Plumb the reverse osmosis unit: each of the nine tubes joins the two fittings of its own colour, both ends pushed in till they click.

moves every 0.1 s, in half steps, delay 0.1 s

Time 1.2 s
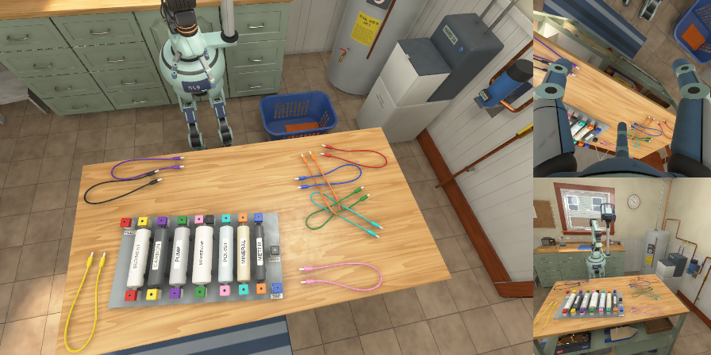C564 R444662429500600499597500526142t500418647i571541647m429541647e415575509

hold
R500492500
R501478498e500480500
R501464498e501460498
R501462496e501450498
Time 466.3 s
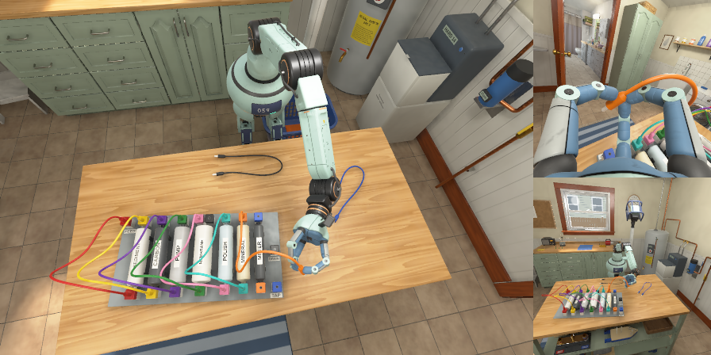C564 R524669266467495406406515532009t500485632i508509631m493508631e525624395

R498520503513496510500
Rt500513492i488489490m510490490
Rt500511494i491491492m508492493
hold
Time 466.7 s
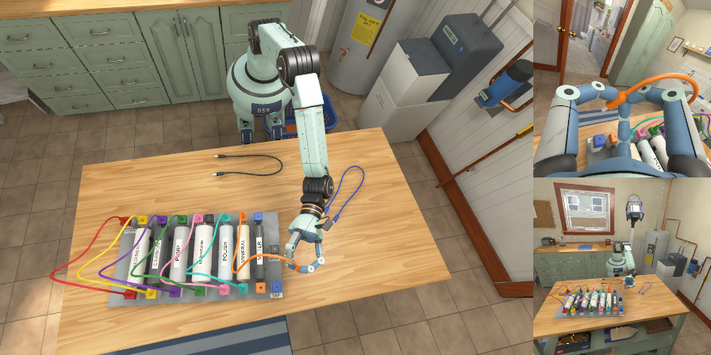C564 R524671266469499405405509531009t500485633i508509631m493508631e524623395

hold
R500498500
R498496499
hold
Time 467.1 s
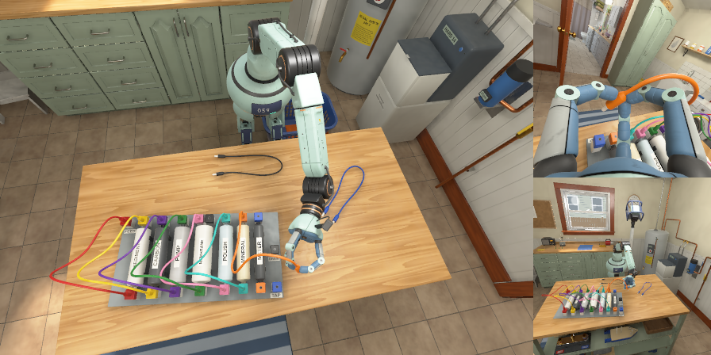C564 R524671266469499405405509531009t500485633i508509631m493508631e524623395

hold
hold
R494542508521494523500
R486582515539488541500
R478592509537488537500
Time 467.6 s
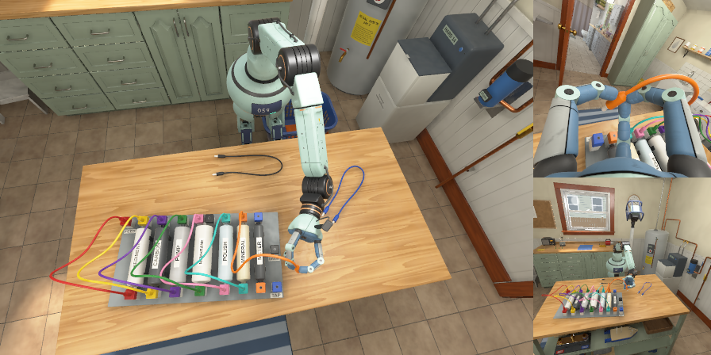C564 R524674267470502405405501530009t500485633i508509631m493508631e523623395

R470582497527492525500t500513492i489490490m509491491
R464568485513496512500t500512493i490490492m508491492
R458556476t500511493i491491492
R454548468
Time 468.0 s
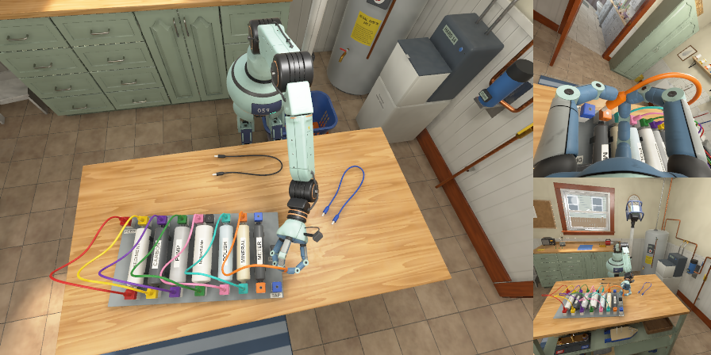C564 R518693267475515404405476521009t500485633i508509631m493508631e520628393

R453542466
R452540464t500512493i490490491m509491492
R452540467t500513492i488489490m510490490
R462532474t500514491i487488488m512489489
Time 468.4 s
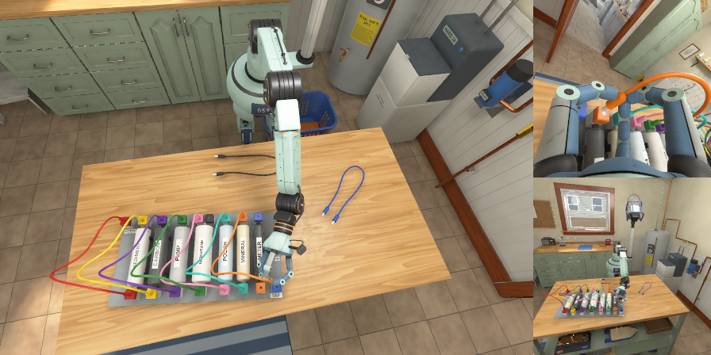C564 R508702259475515405405476521009t500485633i508509631m493508631e514640388

R476520482t500515490i486488487m512489488
R487510490t500512493i490490491m508491492
R495504496t500511494i491491492
R498502499
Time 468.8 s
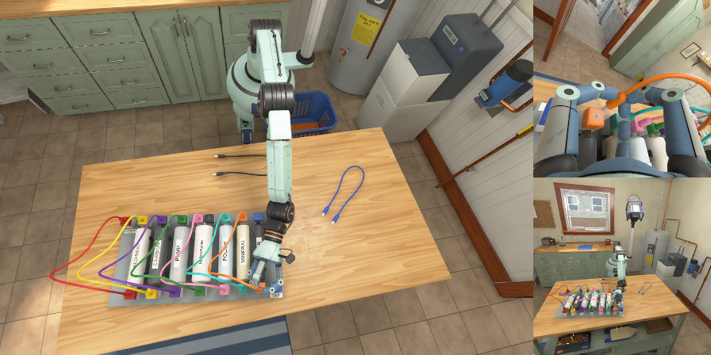C564 R501708255475515404405476521009t500485633i508509631m493508631e511649386

hold
hold
hold
R505502506499498504500
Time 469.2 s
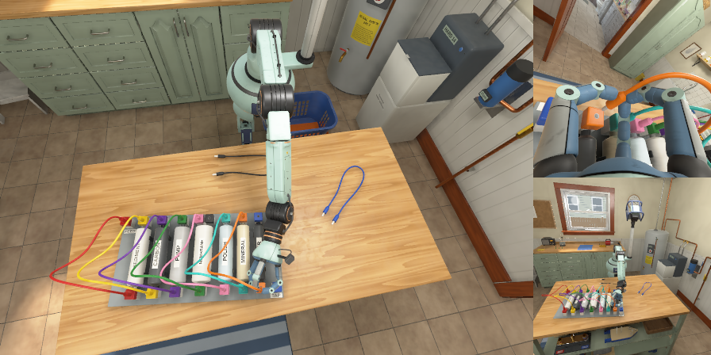C564 R501708255475515404405476521009t500485633i508509631m493508631e511649386

R509506512498498509500
R506510509
R502512504
R500510500
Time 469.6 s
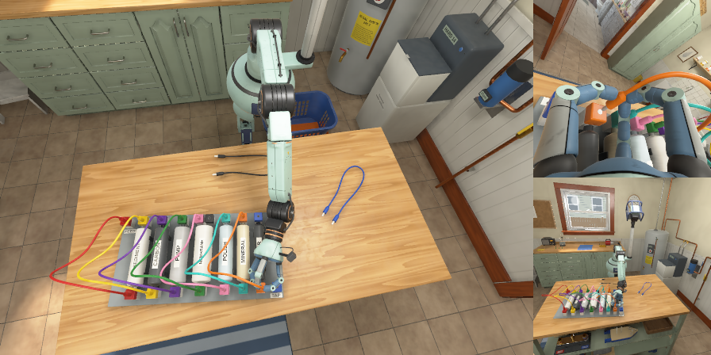C564 R502709256475514404406473521009t500485633i508509631m493508631e511649386

R500508500
R498508499
R497508498
R497508498
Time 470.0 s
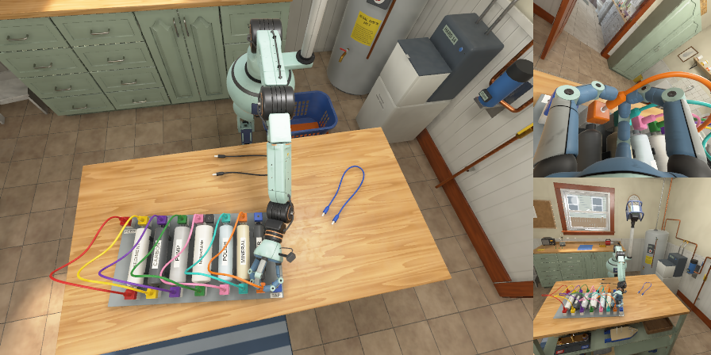C564 R502711256475514404406473521009t500485633i508509631m493508631e511650386

R498508499
R500508500
R500508503
R502512504t500512493i490490491m509491492
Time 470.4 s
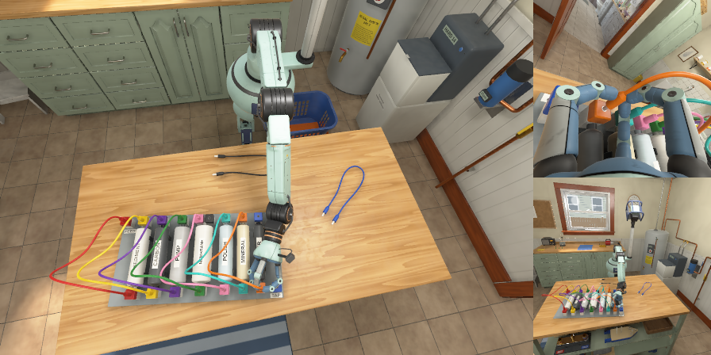C564 R502712256475514404406473521009t500485633i508509631m493508631e511652386

R502514504t500513491i488489489m510490490
Rt500515490i486488487m512489488
Ri485488487
hold
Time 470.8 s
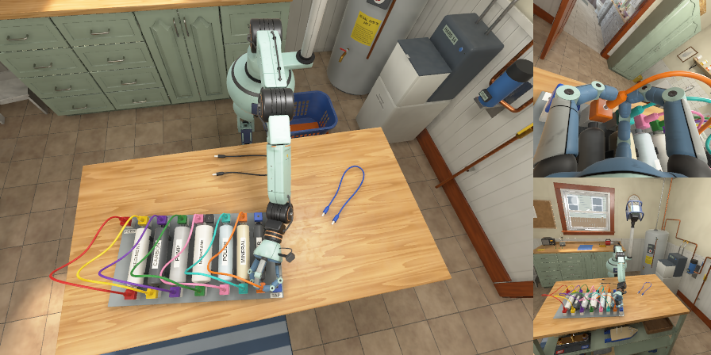C564 R502713256475513404406473521009t500485633i509509632m494508631e511653386

Rt500515490
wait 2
R500510500512500497500t500521485i479484478m518485479
R500512500522500494500t500523482i476482474m521483475
R500512500518500496500i476482473m521483474
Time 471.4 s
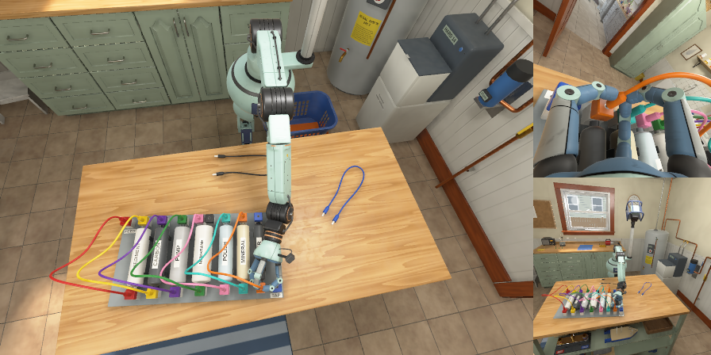C564 R502714256475518405406473520008t500486633i508509631m495509631e511652386

R502518504t500523481
R501524506
R501530506
R499536504
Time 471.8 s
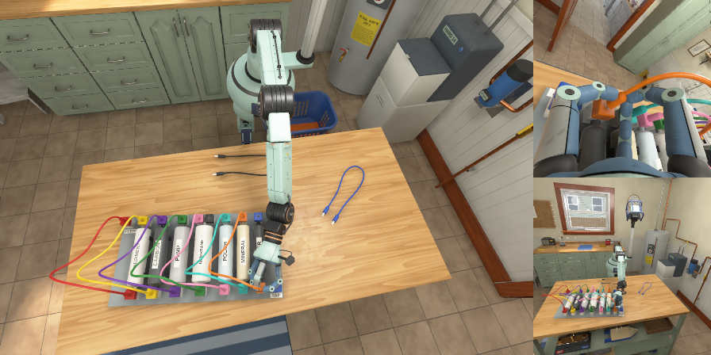C564 R502714256475522406405474519008t500486632i509509632m497509631e511651386

R499542504
R499548504
R499552504
hold
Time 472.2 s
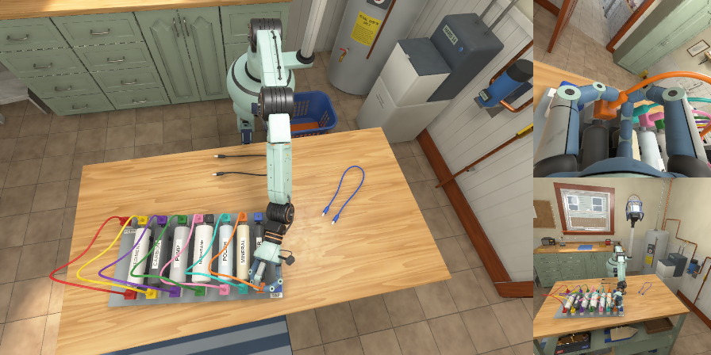C564 R502716256475522406405474519008t500487632i510509631m498510630e511653386

hold
R498534503
R498526503
R498516503
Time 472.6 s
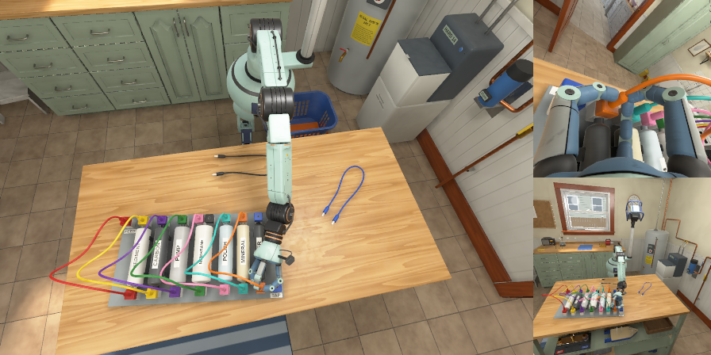C564 R502716256475522406405474519008t500487632i510509631m498510630e511653386

R498508503
R499506502
hold
hold
R498504503t500521485i477484477m518485478
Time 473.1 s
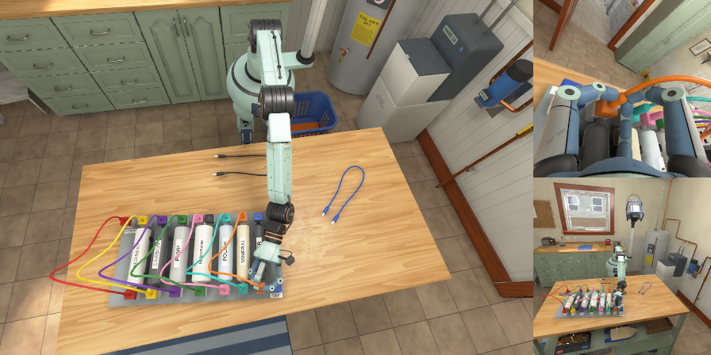C564 R502716256475524406405474518007t500486632i509508631m497509630e511651386

R498502503t500511492i487490489m508492490
R499496502t500500499i501498499m495500500
R498492503500500500500t500496500i507501501m490503502
R500494510t500496500i508501501m489502502
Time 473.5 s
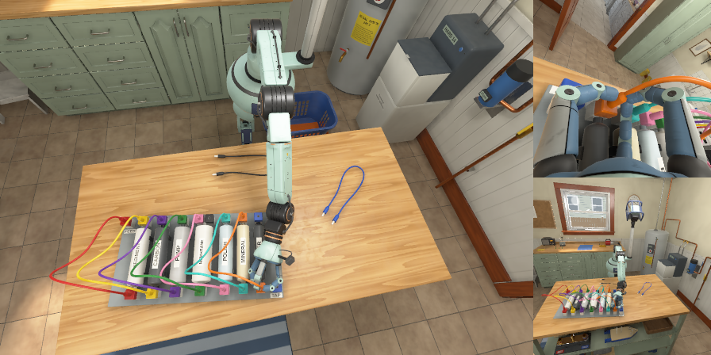C564 R502715256475524406405473518009t500485632i509508631m495510630e511650386

R506494519t500498500i509501502m489499502
R516490542i508500502m495498501
R526486562m499498500
R545476573t500501500i501500501
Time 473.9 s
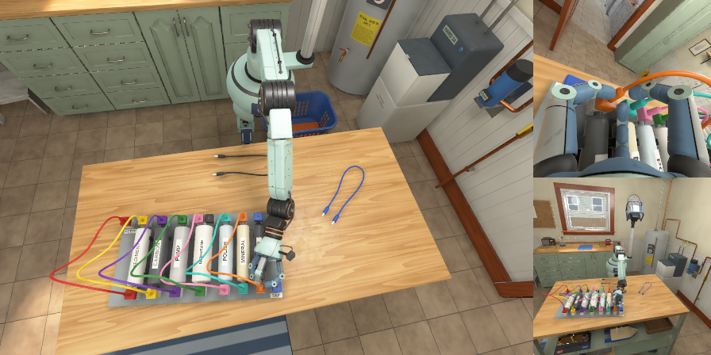C564 R503714261476523406405474518022t500481633i517509632m483510633e512644387

R560472574i498500500
R568468576i497500500
R568470580
R560472587
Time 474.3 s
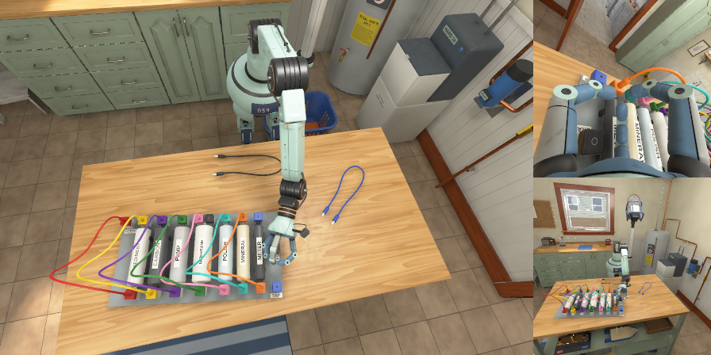C564 R517707279476523406405474518021t500482633i517509633m484509632e521624394

R553474594
R546476599
R543478599
R545480598
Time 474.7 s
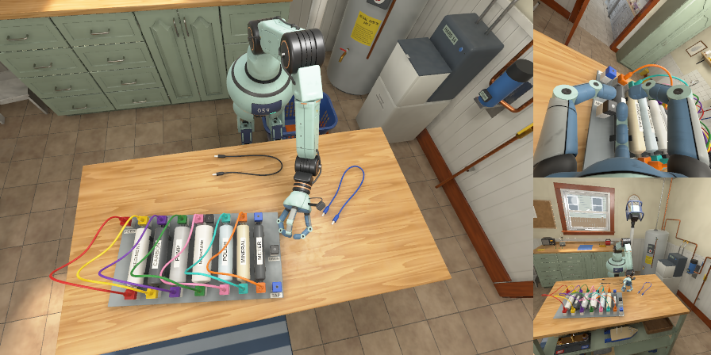C564 R527702297476524406405474518020t500482633i516509633m484509632e526614401

R547482594
R549492581499506494500
R551504562497512483500
R541510538494520471500
